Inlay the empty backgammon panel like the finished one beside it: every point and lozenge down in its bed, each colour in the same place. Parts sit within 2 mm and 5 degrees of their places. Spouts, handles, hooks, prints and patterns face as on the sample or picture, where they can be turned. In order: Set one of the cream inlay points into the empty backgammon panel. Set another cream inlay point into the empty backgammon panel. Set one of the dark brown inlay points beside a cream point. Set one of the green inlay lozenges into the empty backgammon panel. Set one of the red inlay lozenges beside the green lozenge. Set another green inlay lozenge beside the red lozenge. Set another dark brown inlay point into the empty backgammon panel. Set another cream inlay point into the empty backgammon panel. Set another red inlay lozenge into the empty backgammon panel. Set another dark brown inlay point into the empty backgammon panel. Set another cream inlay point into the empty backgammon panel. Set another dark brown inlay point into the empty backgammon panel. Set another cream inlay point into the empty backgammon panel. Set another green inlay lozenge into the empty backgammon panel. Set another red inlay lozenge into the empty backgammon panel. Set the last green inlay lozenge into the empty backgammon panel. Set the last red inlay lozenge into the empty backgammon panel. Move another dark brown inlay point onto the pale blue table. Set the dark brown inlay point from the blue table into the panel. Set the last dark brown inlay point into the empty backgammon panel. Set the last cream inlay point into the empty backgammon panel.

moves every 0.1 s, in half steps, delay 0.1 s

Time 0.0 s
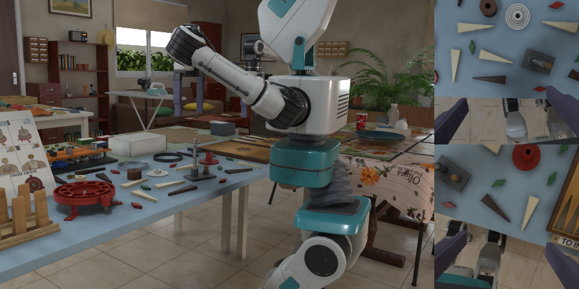C511 R535547644500600500548500588128e592491692 L476540586500600500548500588128e478486512

hold
R501500511500496500500 L497500489500498500500
R503500526500488500460 L492500471500496500500
R503508532500476500460 L484500446500492500500
R503520526500462500460 L478500425500486500500
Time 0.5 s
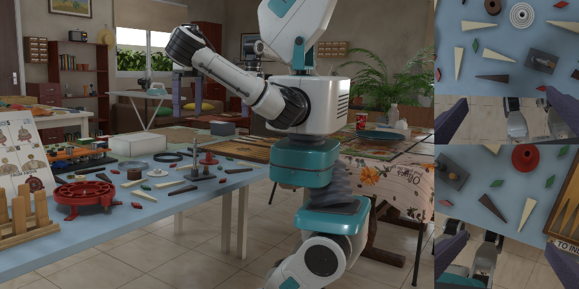C511 R536547649500600500539500592128e594494694 L474540580500600500545500589128e478488506

R501530517500448500500 L475500414500482500500
R501536513502440501460 L473500411498478499500e516516423
R501538511502436501460 L473500411498476499500e521516427
R502538509500434500460 L475500412498476499500
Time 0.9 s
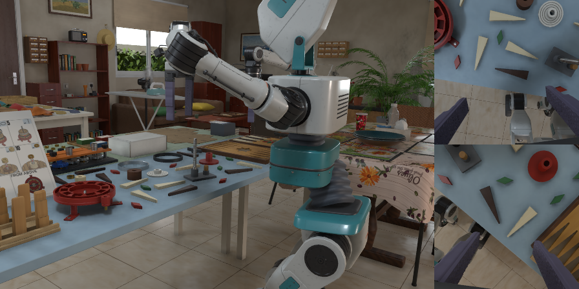C511 R536554652500600500503500600088e595499696 L469540563500600500532500595128e480491493

R500538506500434500460e502520507 L473500411498478499500
R500538506500434500462e504520507 L473500411500478500500
R502538507500434500500e502524507 L475500412500476500500
R500540506500434500500e502524507 L473500411498476499500
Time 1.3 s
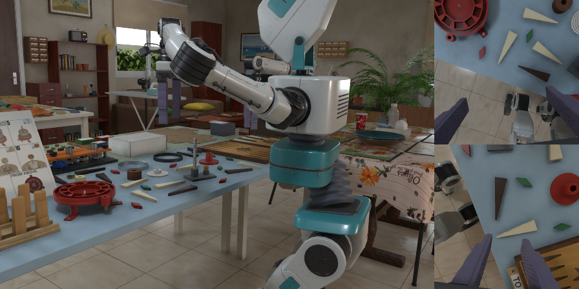C511 R536562653500600500454500589048e595504698 L463540543500600501515499599128e485497477

R500540506500434500500e503520505 L473498413498476499500
R500538506502434501500 L473500411498476501500
R502538507502434501500 L477500421498480501500e525524463
R500538506500434500500 L483500437498484499500e525510472
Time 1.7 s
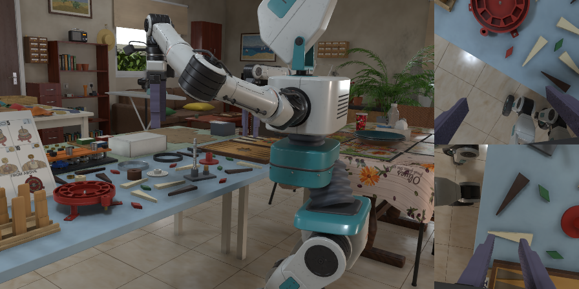C511 R536572655500600500413500550040e596510699 L457540522500600501495499600128e492506464

R500538508500434500500 L487500457498490499500e520500481
R502538509500434500500 L491500474e513496489
R502538509499434502500 L495500488499498502500
R501538511499434502500 L499500496
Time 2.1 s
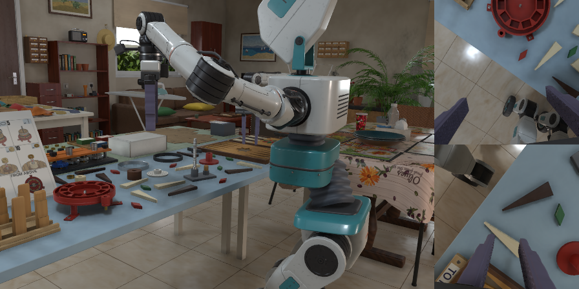C511 R536581657500600500400500502040e597515700 L455540516500600500490500600128e495506461

R502534515500434500500
R502530521500434500500
R502530523500434500500e518512503
R502532521500434500500e514510502
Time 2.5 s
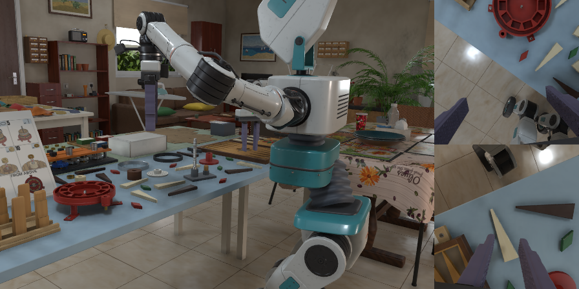C511 R537588661500600500412500453040e600519701 L455540515500600500490500599128e495506461

R502534515500442500500e508510500
R502536509500454500500
R501532504500470500500
R499522502500484500500
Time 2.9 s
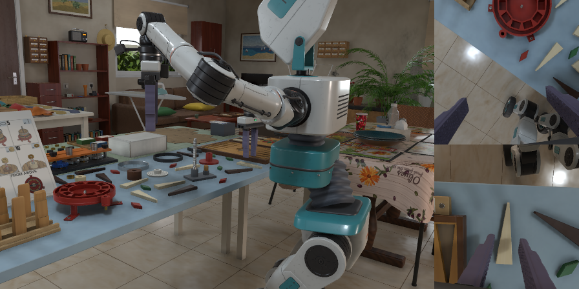C511 R537595663501600500433500425040e601522701 L455540515500600500490500599128e495506461

R500512500
R500504500501498502500
hold
R500500500500500500500
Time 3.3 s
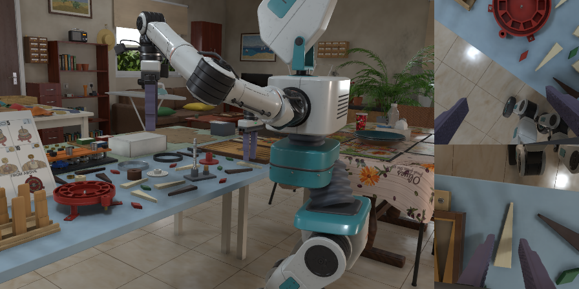C511 R537597663500600500436500423040e602522701 L455540515500600500490500599128e495506461

hold
R500500500500500500496
R500508500
R501522498
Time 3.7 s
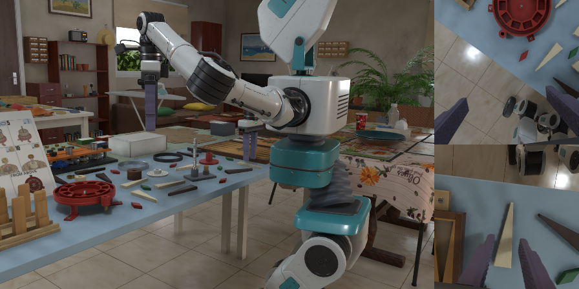C511 R537598663500600500436500423037e602522701 L455540515500600500490500599128e495506461

R501528498
R500522500
R500516500
R502510501
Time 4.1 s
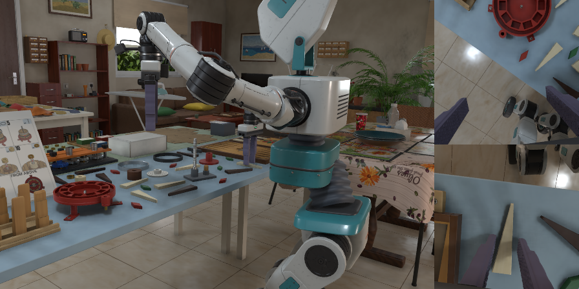C511 R537602663500600500436500423036e601524701 L455540515500600500490500599128e495506461

R500506500
hold
hold
R500500500500500500476
hold
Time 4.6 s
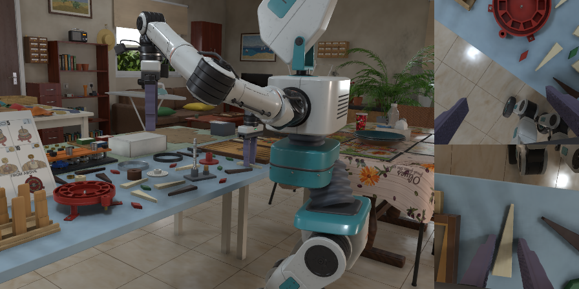C511 R537604663500600500436500423036e601524701 L455540515500600500490500599128e495506461

hold
hold
hold
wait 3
R500480500500508500500
